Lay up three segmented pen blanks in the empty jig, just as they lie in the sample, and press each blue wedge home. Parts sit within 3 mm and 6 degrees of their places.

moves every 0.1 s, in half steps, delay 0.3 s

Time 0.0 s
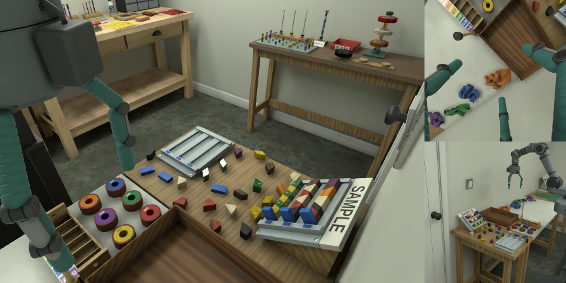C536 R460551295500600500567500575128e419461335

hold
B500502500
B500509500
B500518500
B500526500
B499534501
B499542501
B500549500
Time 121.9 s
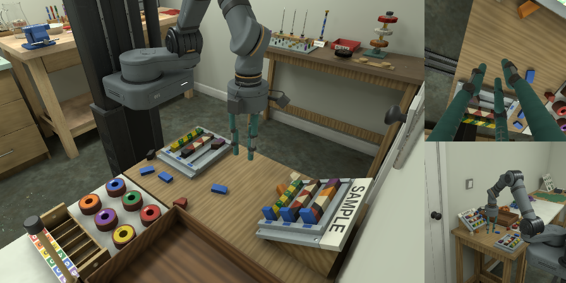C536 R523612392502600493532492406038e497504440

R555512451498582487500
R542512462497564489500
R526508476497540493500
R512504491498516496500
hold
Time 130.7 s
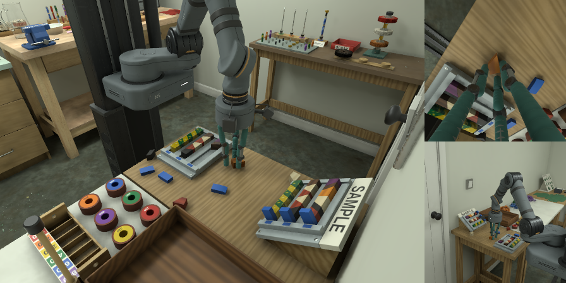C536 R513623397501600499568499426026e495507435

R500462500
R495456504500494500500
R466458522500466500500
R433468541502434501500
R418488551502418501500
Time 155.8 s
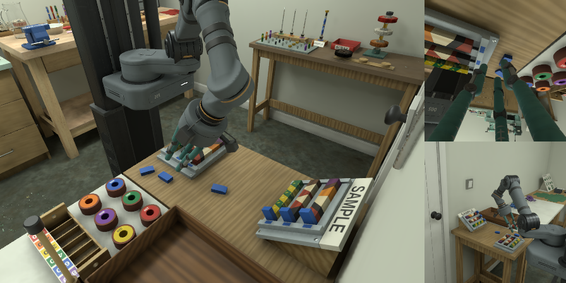C536 R473614386453584528522542412033e493517411

R490512494497522521500
hold
hold
R499500502
R500502500500500500500
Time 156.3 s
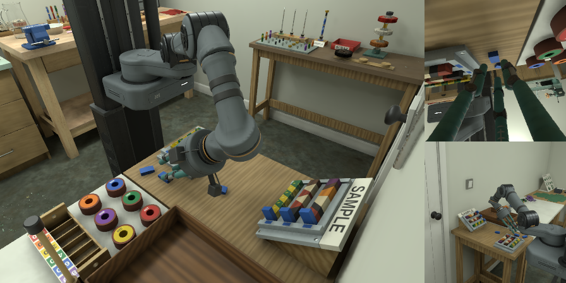C536 R467618382442567546471537411033e495534393

R500500500
hold
R500506500
R501516498
R499522497
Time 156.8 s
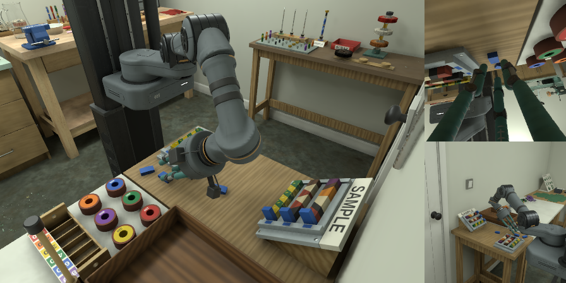C536 R467618382442567546471536411033e495534393

R498522499
R500514500
R502506501
hold
hold
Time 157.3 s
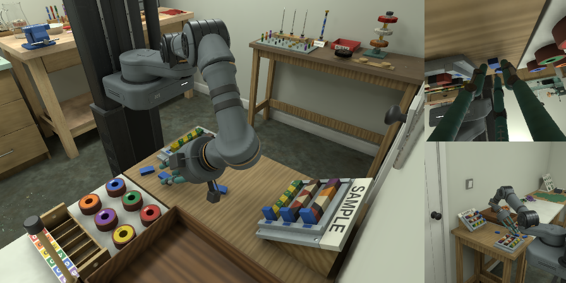C536 R467622382441567546471536411033e495537392

R500500500500500500467
hold
hold
hold
hold
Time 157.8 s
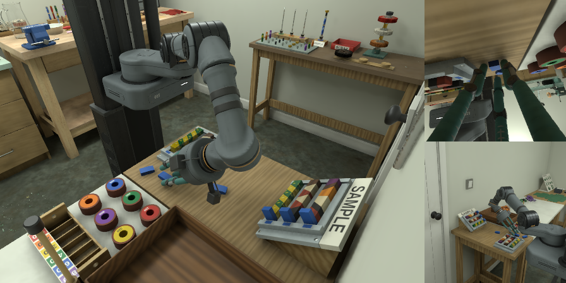C536 R467623382441567546471536411031e495538392

hold
hold
hold
R500498500
R500486500
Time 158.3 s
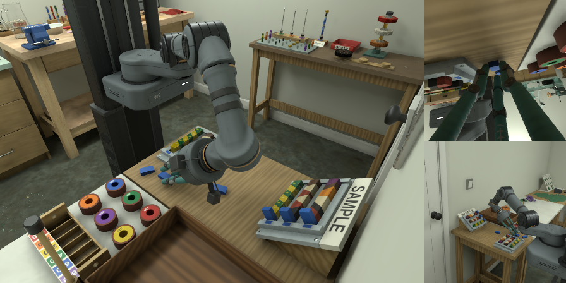C536 R467623382441567546471536411025e495538392

R499472502
R499460502
R499456502501500498500
R499466506510494487500
R497480512518488471500
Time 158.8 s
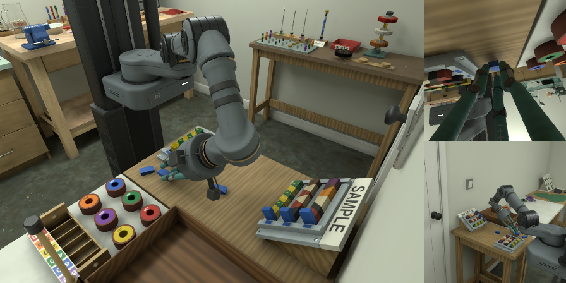C536 R467619382442567546471536411025e495535393

R495486520523482453500
R493484526528476438500
R493486531527470432500
R496488530523468430500
R496490530518466427500
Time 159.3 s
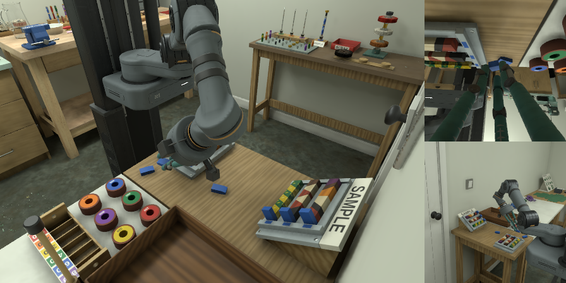C536 R467611385455574550494553416025e489525395

R494492529513466428500e440472518
R493494531507464427500e440478515
R495496532502464427500
R493498531497464428500
R493500531490464427500
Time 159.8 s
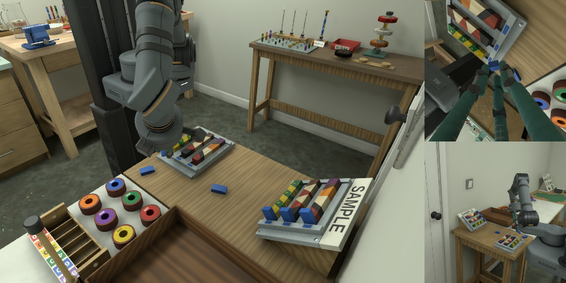C536 R465609394493583556556549433025e472513400

R495502532485464428500
R495504532480466432500
R495508525482474445500
R495508516486482461500
R499506509492490479500
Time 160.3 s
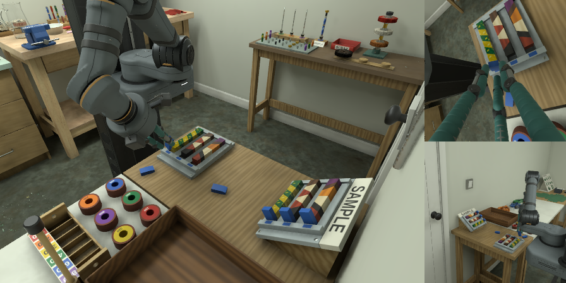C536 R464609403531579553590492458025e455508403

R501502503497496493500
hold
hold
R500510500501500503500
R499522502501502505500
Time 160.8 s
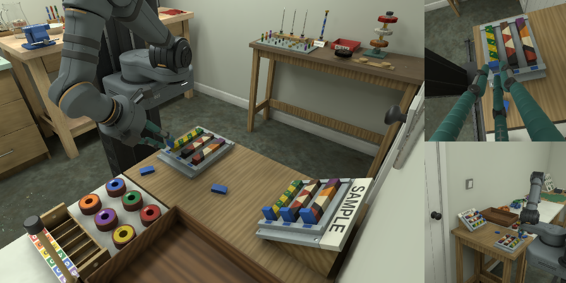C536 R463610406545574550589466470025e445509402

R499524502
R500520500
R500516500
R500516500
R500514500
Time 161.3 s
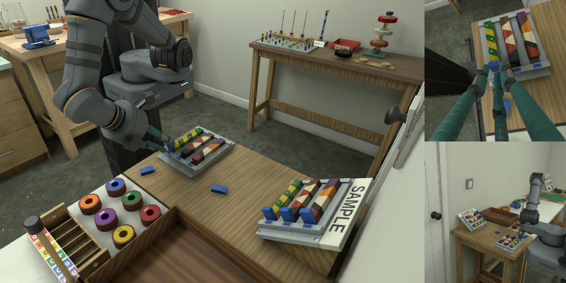C536 R463614406544575550590468469025e446511401

R500512500
R500514500
R500516500
hold
hold
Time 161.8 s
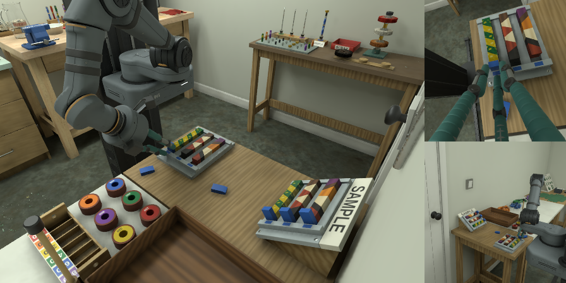C536 R463617406545574550589468468025e445513399

R500510500496498502500
R499506502
R499502502
R499500502
hold
hold
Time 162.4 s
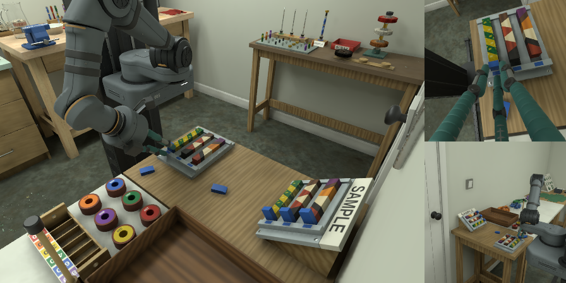C536 R463617406545574551589468468025e444513399

R499500502500498500510
R499500502500500500509
hold
hold
R501490498
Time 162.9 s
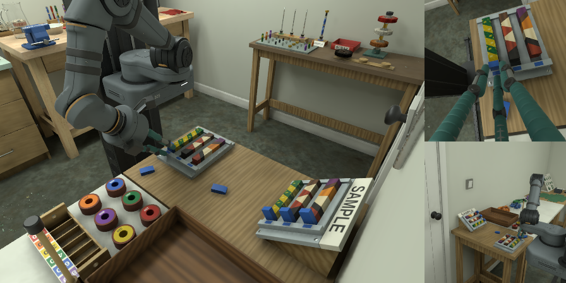C536 R463617406544574550589468469026e445513399

R501476498
R498474499506508506500
R493484496513526513500
R490492489523546523500
R486496485535566535500
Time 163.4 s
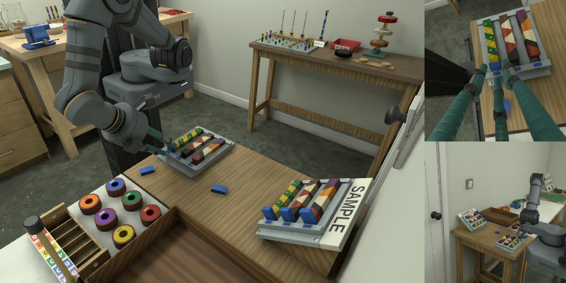C536 R463614406544575550589468469034e445511400

R486498485542576539500
R483498485544580540500
R481500484548582540500
R484502484549580539500e482514499
R484504484549578539500e486516501
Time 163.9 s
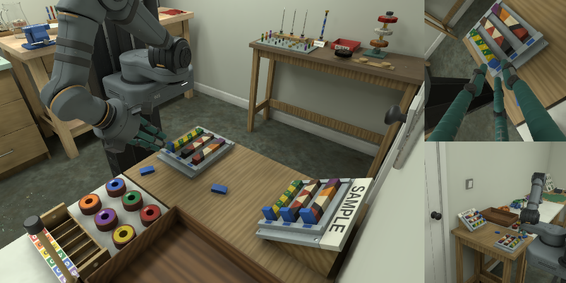C536 R461612403548574547568502426034e442511401

R485504486550578537500
R483504485551580535500
R483504483552578534500
R483506483555578533500
R484508484555576533500
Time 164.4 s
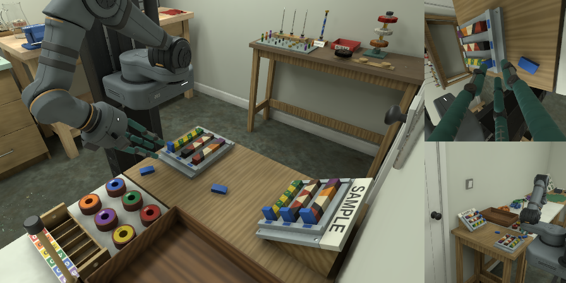C536 R456612399555573542491555417034e436514401

R484508484558578532500
R483510485560576529500
R483512485561576527500
R483514483561576527500
R485514486556566524500
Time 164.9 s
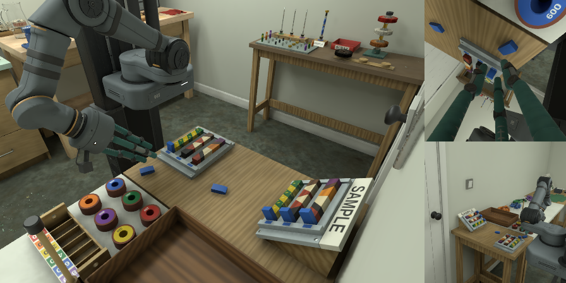C536 R451614394561571536430569484034e430518399

R488512488544550517500
R493510491526530511500
R498504496511514504500
hold
hold
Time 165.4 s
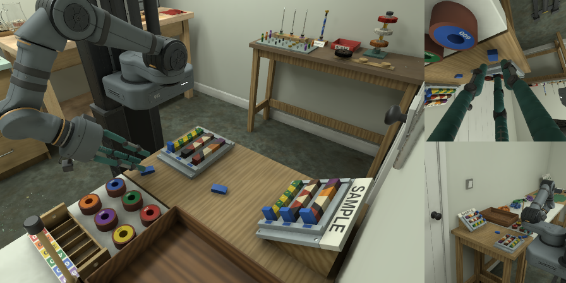C536 R447617390567567532431540561034e423523397

hold
R502512501499498502500
R502524501
R500524500
R498518499
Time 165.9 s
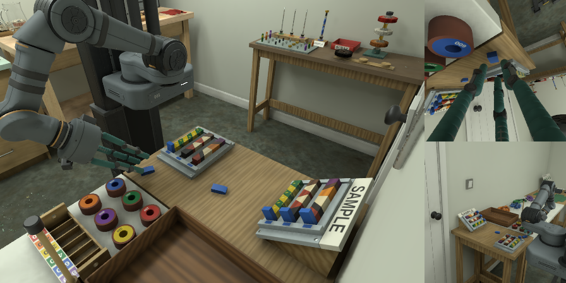C536 R447618390568567531435535567034e422524397

R500510500
hold
hold
R500500500500500500466
hold
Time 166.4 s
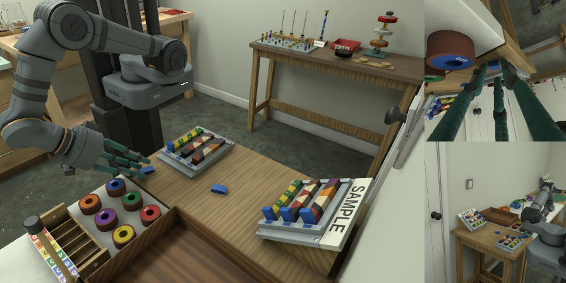C536 R447623390567567531434535566034e422527395

hold
hold
hold
hold
hold
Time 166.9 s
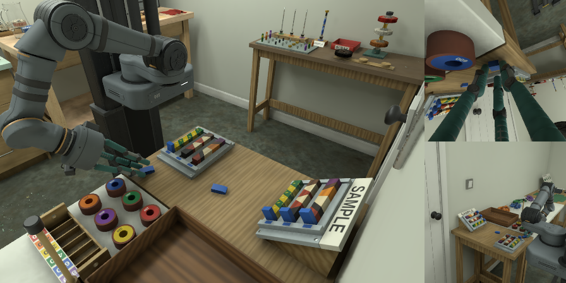C536 R447623390567567531434535566026e422527395

hold
R500498500
R500486500
R500472500
R500460500
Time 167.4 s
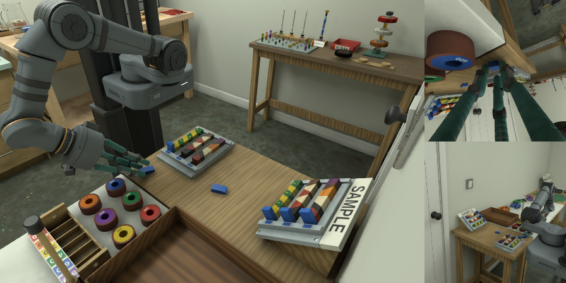C536 R447623390567567531434535566025e422527395

R502456501498496499500
R507468504487484495500
R511482504474468489500
R517488506457448481500e525492505
R524488507444430476500
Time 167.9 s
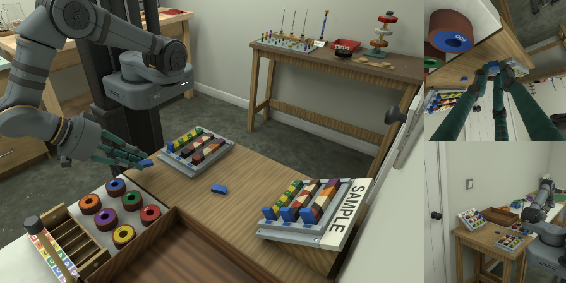C536 R447615390566568531433536565025e424521398

R527488509439424473500
R527490509440424471500
R524492507442424468500
R525494508444424469500
R525494508445424467500
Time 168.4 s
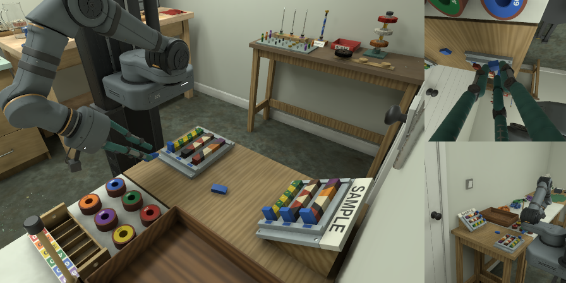C536 R451611392562570535423562513025e431517399

R525494508446422465500
R525496508446422465500
R525498508447422464500
R525498508450422463500
R525498508451420461500
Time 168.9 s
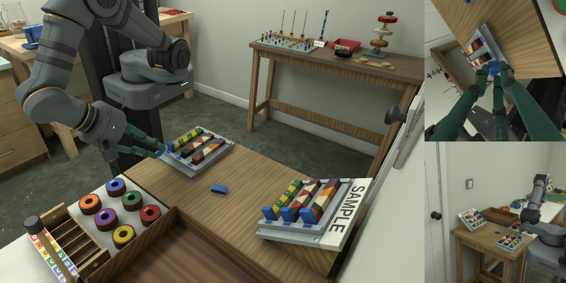C536 R459609394556572540473562426025e439513400

R525500508452420460500
R525502508453420458500
R524504507456420457500
R524504507459422459500
R519506507467436466500
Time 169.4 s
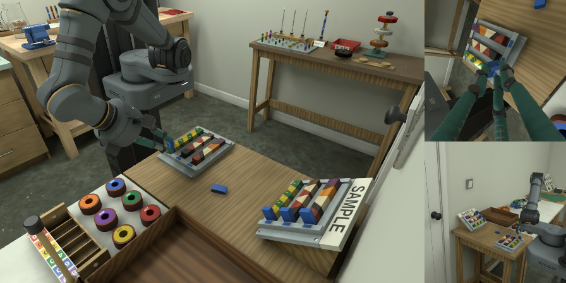C536 R466608397550574545553516417025e446510400

R514506504475456476500
R508504502488476486500
R502502501496492495500
R500500500
hold
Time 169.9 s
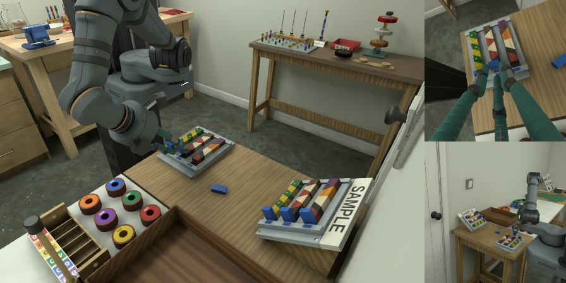C536 R472610398545574550589469466025e451510398

R500502500
R500512500500502500500e500512500
R500522500499502497500
R500522500
R500520500
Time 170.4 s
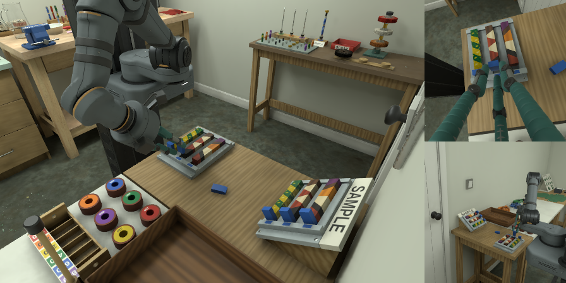C536 R472610399544574550590467470025e451510398

R500518500
R500516500
R500514500
R500512500
R498514499
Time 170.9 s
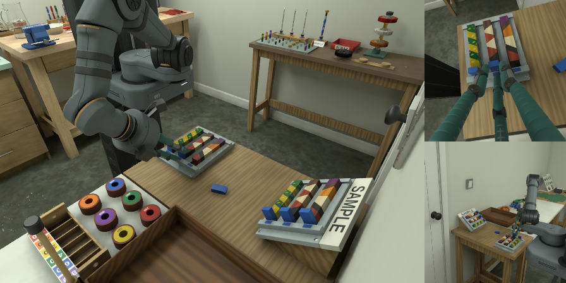C536 R472615399546574550589465470025e450514396

R500516500
R500516500
hold
hold
R500512500
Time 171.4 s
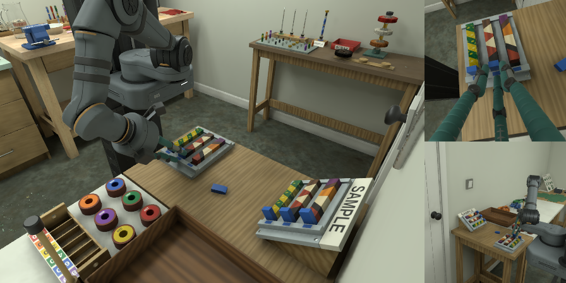C536 R472617399547572550588465468025e449516394

R500506500
R500504500
R500500500
hold
R500500500499500502500
hold
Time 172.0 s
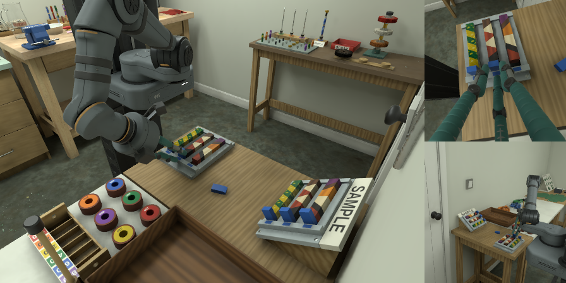C536 R472617399547573550588465469025e449516395

hold
R500508500
R500514500
R500520500
R500524500
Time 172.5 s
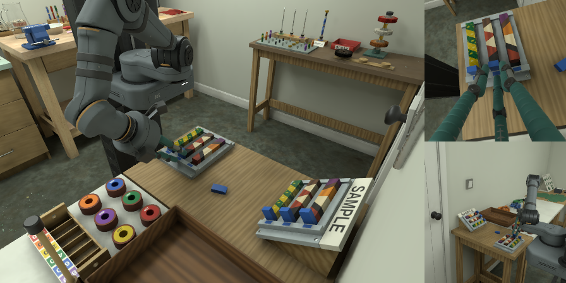C536 R472617399545574550589466470025e450515396

hold
hold
R502514501
R502508501
R502504501
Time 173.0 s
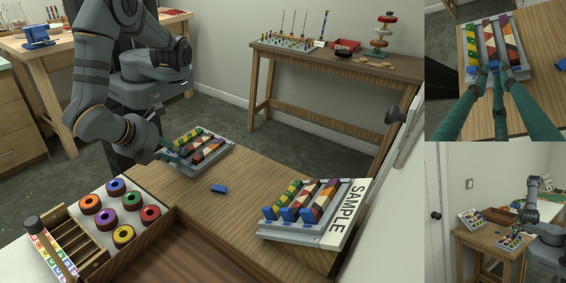C536 R472617398547572551588465468025e449517394

R502500501
hold
hold
hold
R500500500500500500510
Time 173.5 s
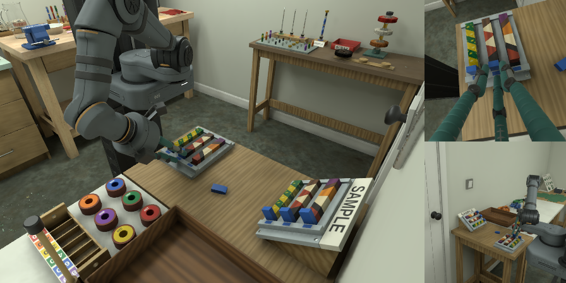C536 R472617398546573550589466469025e450515395

R499500502500500500509
hold
R500500500
R501498498
R501484498
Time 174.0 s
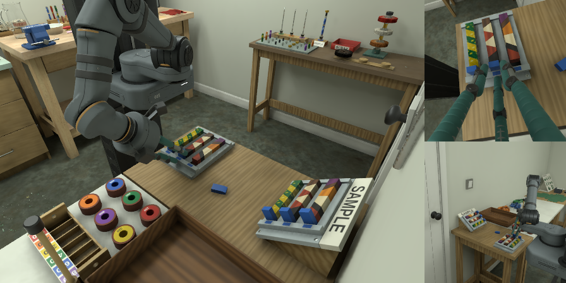C536 R472617399546574550589466469033e450515395

R500472500501502503500
R505476496507518509500
R510488492513536517500
R514494485522558525500
R519496481530576532500
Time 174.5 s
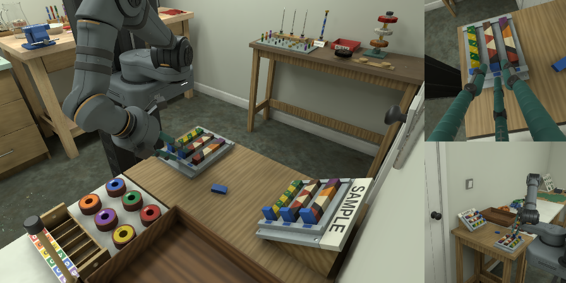C536 R472613398546574549589468467034e450513397

R522498478535584535500
R524498479537586532500
R523500481537586527500
R520500479538588525500
R522500478540586522500
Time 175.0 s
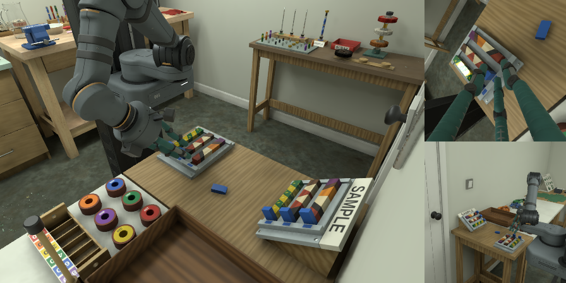C536 R477612394552577537553504415034e451510402

R522502478543586519500
R521504480543586514500
R521504480544588512500
R521502480546586509500e507502516
R522504478548586505500
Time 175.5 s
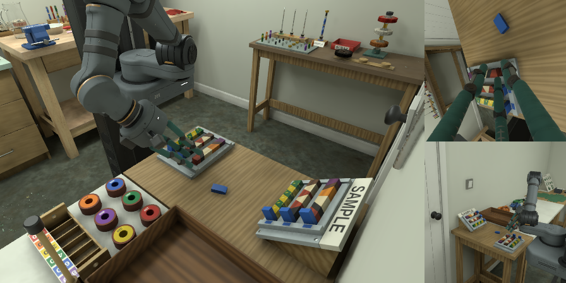C536 R483612388559578520472544414034e453508407

R522506478548584501500
R522506478548584498500
R521506480550584495500
R521508480552582491500
R521508480551582489500
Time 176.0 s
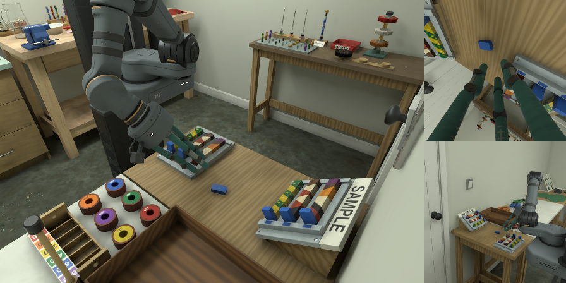C536 R489613382565576504425565486034e454508410

R522510478550580486500
R521510480552580483500
R521510480552576480500
R517512483542562481500
R512510488528544484500
